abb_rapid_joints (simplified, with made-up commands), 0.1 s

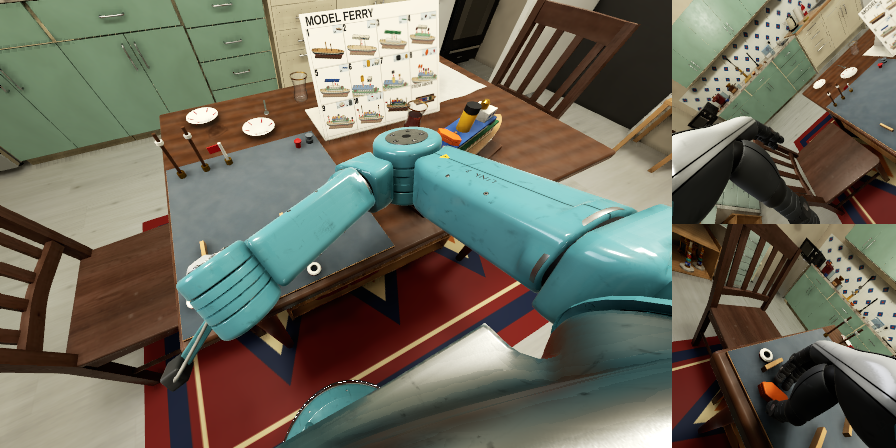R joints 88 6 -91 121 36 -96 87, 407 76 30, 0 0 -100, 92 40 0, 25, tips 15 27 125, 24 68 125, 7 67 125. L joints 143 73 -66 108 97 -113 36, 417 380 400, 0 0 -100, -100 0 0, 96, tips 15 12 123, 21 -106 124, 4 -106 125. Torso joints 159. Base. Head -26 54. Camera 202 -32 440, 52 -25 -81, -43 -90 0
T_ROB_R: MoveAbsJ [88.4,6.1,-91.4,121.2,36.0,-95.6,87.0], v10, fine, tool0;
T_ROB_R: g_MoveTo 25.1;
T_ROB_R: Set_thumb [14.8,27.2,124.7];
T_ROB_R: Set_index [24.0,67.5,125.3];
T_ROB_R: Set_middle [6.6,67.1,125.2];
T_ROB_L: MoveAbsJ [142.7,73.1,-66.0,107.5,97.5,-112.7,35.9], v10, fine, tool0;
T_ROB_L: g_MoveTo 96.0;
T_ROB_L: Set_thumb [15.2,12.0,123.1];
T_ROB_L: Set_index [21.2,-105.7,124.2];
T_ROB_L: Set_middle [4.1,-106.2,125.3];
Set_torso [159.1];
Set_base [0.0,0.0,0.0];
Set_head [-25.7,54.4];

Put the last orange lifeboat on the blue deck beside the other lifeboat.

T_ROB_R: MoveAbsJ [88.0,6.2,-91.8,121.0,35.4,-95.1,87.0], v40, fine, tool0;
T_ROB_R: g_MoveTo 15.9;
T_ROB_R: Set_thumb [14.8,33.2,124.7];
T_ROB_R: Set_index [23.9,62.6,125.3];
T_ROB_R: Set_middle [6.6,62.1,125.2];
Set_base [0.1,0.2,0.0];
Set_head [-25.6,54.4];
